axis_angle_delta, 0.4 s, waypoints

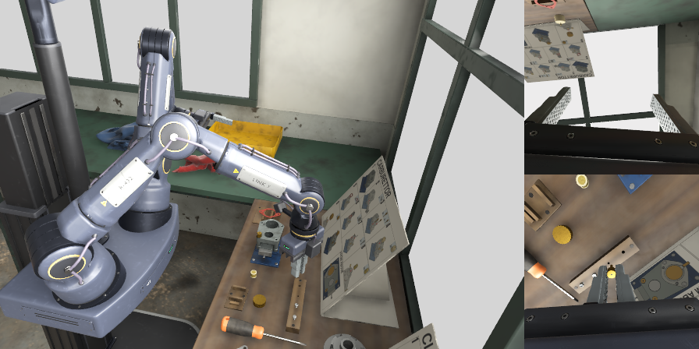R 555 -8 95, 0 0 -100, 57 82 0, 10. L 218 477 230, 98 1 -18, 2 98 18, 110. Base. Camera 564 -691 757, -14 85 -50, 98 20 5

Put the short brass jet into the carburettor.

right position: -2.2 3.6 2.4; rotation: 0.01 0.00 1.00 44.5; gripper: 0.0
left position: 0.0 0.0 0.0; rotation: 0.82 -0.57 0.00 0.1
base: 0.0 0.0 0.0
